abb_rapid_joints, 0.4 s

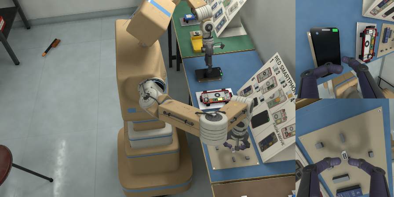R joints 124 51 -130 109 -69 13 -15, 377 -375 24, 0 0 -100, -93 36 0, 15, tips 0 -16 130, 0 15 130. L joints 112 33 -106 116 -49 13 -92, 367 87 73, 1 -48 -88, 0 -88 48, 0, tips 0 0 146, 0 -11 109. Torso joints 375. Base. Camera 24 -1007 1201, -1 64 -77, 99 -9 -9
T_ROB_R: MoveAbsJ [124.1,50.5,-130.1,109.2,-68.9,12.6,-14.5], vmax, fine, tool0;
T_ROB_R: g_MoveTo 14.8;
T_ROB_R: Set_thumb [0.0,-16.4,130.0];
T_ROB_R: Set_index [0.0,15.0,130.2];
T_ROB_L: MoveAbsJ [111.6,33.5,-106.4,116.1,-48.7,12.7,-92.3], vmax, fine, tool0;
T_ROB_L: g_MoveTo 0.0;
T_ROB_L: Set_thumb [0.0,-0.2,146.3];
T_ROB_L: Set_index [0.0,-11.3,108.6];
Set_torso [374.9];
Set_base [0.0,0.0,0.0];

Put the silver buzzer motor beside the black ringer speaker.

T_ROB_R: MoveAbsJ [125.1,50.5,-131.5,109.4,-68.3,12.6,-32.8], vmax, fine, tool0;
T_ROB_R: g_MoveTo 15.2;
T_ROB_R: Set_thumb [0.0,-15.7,129.3];
T_ROB_R: Set_index [0.0,15.8,130.5];
T_ROB_L: MoveAbsJ [113.5,35.4,-109.0,115.6,-47.8,14.8,-94.5], vmax, fine, tool0;
T_ROB_L: Set_thumb [0.0,-0.4,146.7];
T_ROB_L: Set_index [0.0,-11.5,108.5];
Set_torso [373.5];
